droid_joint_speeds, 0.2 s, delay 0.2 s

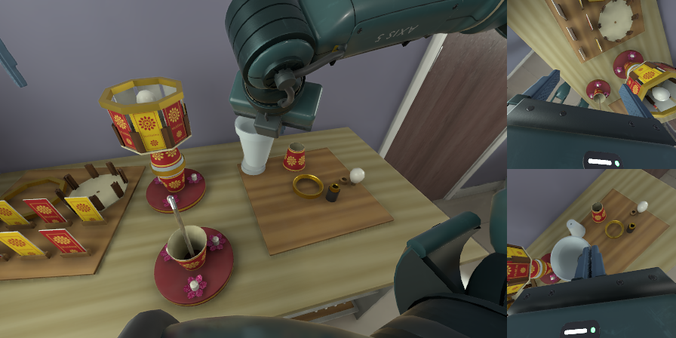R joints 131 42 -105 131 -94 102 -55, 399 -208 288, 53 -39 -75, -66 -75 -7, 4. L joints 137 23 -128 64 -46 97 -122, 523 211 373, 0 0 -100, 50 -86 0, 110. Torso joints 347. Base. Head -24 41. Camera 106 -33 483, 69 -30 -66, -40 -92 0

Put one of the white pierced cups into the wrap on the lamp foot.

[0.12, -0.66, 0.40, -0.22, 0.30, -0.09, -0.03, 1.00, 0.00, -0.01, 0.00, -0.02, 0.00, 0.01, 0.00, 0.00, -0.005, 0.000, 0.000, 0.00, 0.00, 0.00]
